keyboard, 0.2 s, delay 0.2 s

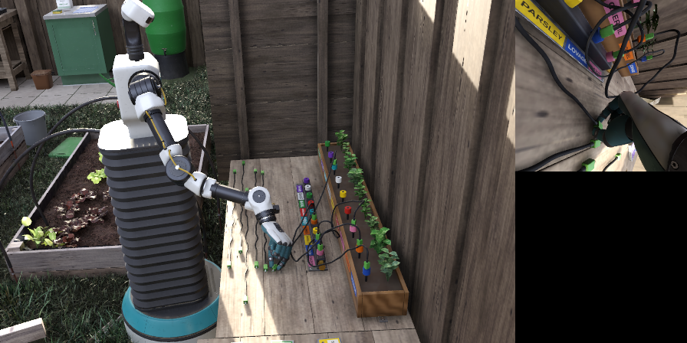R -2 1051 1335, -28 85 -45, 85 0 -52, 2, tips 15 35 125, 15 61 126, 6 44 74, -10 40 66, -22 39 59. Base. Camera 1066, -3 47 88, 100 6 0

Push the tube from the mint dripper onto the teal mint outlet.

> d1 r16 w1 x2 thumb 2 8 -4 index 2 -7 -4 middle 0 0 -2 ring 0 0 -2 little 0 1 -1
